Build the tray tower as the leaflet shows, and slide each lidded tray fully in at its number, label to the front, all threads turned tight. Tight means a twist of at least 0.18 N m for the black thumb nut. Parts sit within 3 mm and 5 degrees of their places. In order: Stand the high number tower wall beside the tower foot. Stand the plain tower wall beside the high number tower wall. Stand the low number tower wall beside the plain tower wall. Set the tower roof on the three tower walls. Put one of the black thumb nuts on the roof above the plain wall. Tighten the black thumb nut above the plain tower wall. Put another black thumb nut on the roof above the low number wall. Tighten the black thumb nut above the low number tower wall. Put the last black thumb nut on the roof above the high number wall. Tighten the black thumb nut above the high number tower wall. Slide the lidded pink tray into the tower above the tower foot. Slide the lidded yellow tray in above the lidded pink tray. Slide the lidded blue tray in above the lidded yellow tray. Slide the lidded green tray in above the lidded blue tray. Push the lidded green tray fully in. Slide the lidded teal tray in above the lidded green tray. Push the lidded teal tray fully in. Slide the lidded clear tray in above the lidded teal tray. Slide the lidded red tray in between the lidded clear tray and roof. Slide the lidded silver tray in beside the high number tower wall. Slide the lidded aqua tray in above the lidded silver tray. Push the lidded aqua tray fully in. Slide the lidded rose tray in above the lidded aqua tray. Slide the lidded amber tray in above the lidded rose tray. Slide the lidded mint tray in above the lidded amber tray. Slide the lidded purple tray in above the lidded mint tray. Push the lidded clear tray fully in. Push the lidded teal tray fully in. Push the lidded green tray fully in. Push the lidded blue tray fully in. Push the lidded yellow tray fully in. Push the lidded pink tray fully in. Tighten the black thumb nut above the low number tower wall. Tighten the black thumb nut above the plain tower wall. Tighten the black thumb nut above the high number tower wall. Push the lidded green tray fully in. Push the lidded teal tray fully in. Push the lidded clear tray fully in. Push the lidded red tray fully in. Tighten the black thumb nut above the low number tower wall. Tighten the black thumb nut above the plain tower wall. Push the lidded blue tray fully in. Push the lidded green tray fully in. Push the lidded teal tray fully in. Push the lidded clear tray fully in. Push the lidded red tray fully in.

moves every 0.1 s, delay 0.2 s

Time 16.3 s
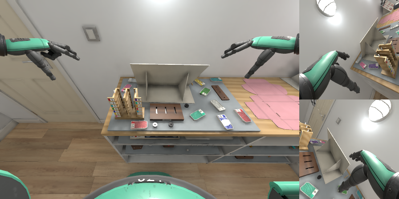C548 R584552343478594526440466572096t515488623i521606624m504606625r487607622l472604602e627533234 L414552342522594526440534428096t515512623i524395624m506394625r490460566l478461560e372553241 E500545

hold
R496504499500501500500 L505501500500502500500t500498501i500502501m500502500
R492511498500503500500 L511503500499504501500t500494502i500506502m500503501r500500499l501500499
R485520497501506501500 L518505499498506502500t500479504i499513503m500511501r500500497l501500497
R480528495501509501500 L524508499497509503500t500497501i500505501m500504500r500500499l501500500
R477534494501511501500 L531511499497512503500t500497499i500507499m500507499r500500501
R477537495501511500500 L537512499497514504500t500497498i500506498m500509499l500500501
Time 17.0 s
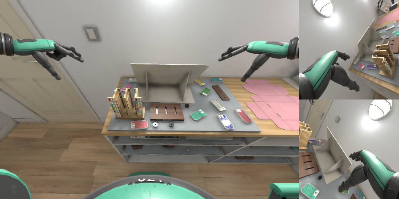C548 R580557342479594528444465575096t515488623i521606624m504606625r487607622l472604602e627534231 L418554342522595524435532431091t515505625i524401626m506398626r490460565l479461559e372550242 E500545

R479537496501510500500 L543514499497516505500t500493499i500507499m500511500
R483534497501509501500 L546515500496517505500t500491499i500509499m500512500
R488531497501508501500 L548516499496517506500t500489500i500512500m500512500
R491529497501507500500 L549516498497517506500t500489500i500512500m500512500
R492527497501507500500 L549516497498518506500t500489500i500512500m500512500
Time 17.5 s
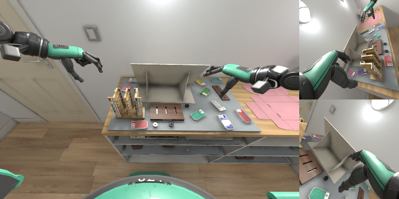C548 R569576339484593533459463583096t515488623i521606624m504606625r487607622l472604602e627534228 L438561341519598511417522449068t515495624i524412625m506412625r490460566l479461559e377555257 E500545

R493526498502507500500 L549515498498518507500t500490500i500512500m500512500
R494527499501507500500 L549516498499518507500t500490500i500510500m501507500
R494529499501507500500 L548516498499517506500t500490500i500505500m501505500
R493532499501508500500 L543514498499515506500t500496499i500503499m500504499
R493534499502509500500 L537512498500513505500t501482495i499510497m499512496r500500498l500500498
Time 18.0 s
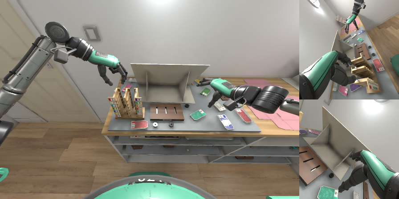C548 R565591338487592537470461587096t515488623i521606624m504606625r487607622l472604602e627536232 L464570340508600502403509479033t515479624i524432625m506431625r490460566l479461559e393562277 E500545

R493535498502509500500 L526508498500510503500t500498500i500501500m500502500r499500500l500500501
R493533498502508500500 L516505498500506502500t501488497i499504499m500504498r500500499l500500499
R494525499501506500500 L507502499t499507502i501495502m500495502r500500501l500500501
R495516499501504500500
R498507499
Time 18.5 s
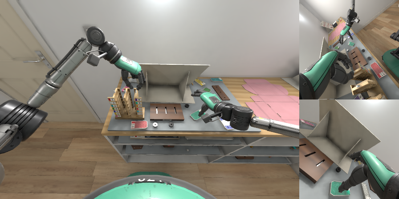C548 R561609337493591541484458590096t515488623i521606624m504606625r487607622l472604602e626540242 L481576339500600500400500500015t516467623i523437624m506437624r490460565l478461559e406563288 E500545

R500502500500501500500 Lt500503501
R500500500
hold
L500501500
L499504502
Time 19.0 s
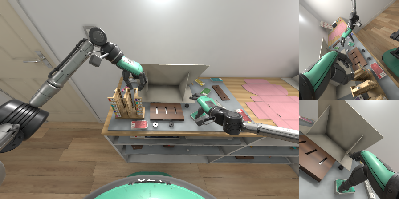C548 R560613337494591542488458590096t515488623i521606624m504606625r487607622l472604602e625542246 L482576339500600500400500500023t515472624i524434626m506434625r490460566l478461560e406563288 E500545

L499508503
L499514504
L499518504
L499519503
L500516502t500497500i500503500m500502500
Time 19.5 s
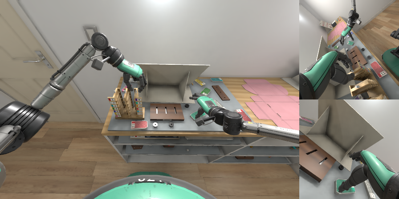C548 R560613337494591542488458590096t515488623i521606624m504606625r487607622l472604602e625542246 L481581340500600500400500500023t515472624i524434626m506434625r490460566l478461560e406564287 E500545

L500512500t500494500i500506500m500505500
L500508500
Lt500495500i500506500m500505500
Lt500496500i500506500m500505500
Lt500496500i500506500m500505500
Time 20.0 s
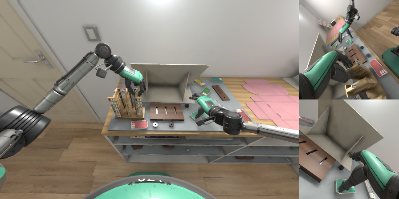C548 R560613337494591542488458590096t515488623i521606624m504606625r487607622l472604602e625542246 L481588341500600500400500500013t515467624i524440626m506439625r490460566l478461560e406567286 E500545

Lt500496500i500506500m500505500
Lt500500499i499502499m500505500
Lt500498499i499503499m500501500
L500498499t501491497i499504498m500502498r500500499l501500499
L500494499t501485496i499506498m500503497r500500497l501500497
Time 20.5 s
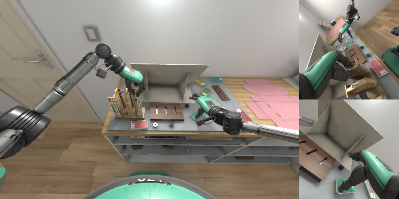C548 R560613337494591542488458590096t515488623i521606624m504606625r487607622l472604602e625542246 L481588341500600500400500500006t515466625i524445626m506445626r490460566l478461560e406567286 E500545

L500487500t502483495i498508498m500505497
L500482500i498508497m500506497r500500497
L500482500t501486495r500500497l501500498
L500486500l501499498
L500492500r500500497l501499498
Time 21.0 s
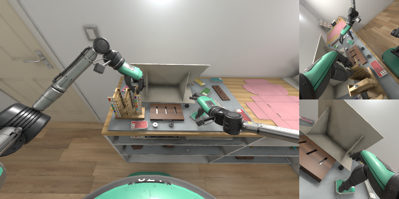C548 R560613337494591542488458590096t515488623i521606624m504606625r487607622l472604602e625542246 L481582341500600500400500500003t515463624i524446626m507444625r490460563l479461557e406566287 E500545

Lt502486495r500500497l500500498
hold
Lr500499497l500500498
L501499500
L503495500500500499500
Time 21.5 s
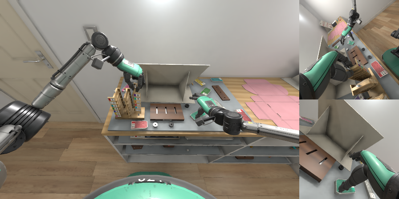C548 R560613337494591542488458590096t515488623i521606624m504606625r487607622l472604602e625542246 L481580341500600500400500500003t515463624i524446626m507444625r490460559l479460553e407564288 E500545

L506490501499500498500r499499499l500499499
L513482502499501496500
L519476504498501494500
L526472505498500493500m499507497r500498499l500499499e517490514
L531473506498500492500e520490514
